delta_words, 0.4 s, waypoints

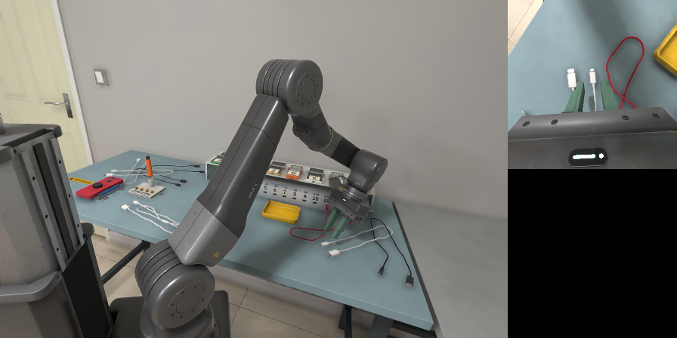R 263 455 604, -36 92 -15, -38 0 92, 26. Base. Camera 505, 2 40 92, 100 -5 0

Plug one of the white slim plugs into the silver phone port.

R left 10 down 34 near 4 ccw 2 B500500500
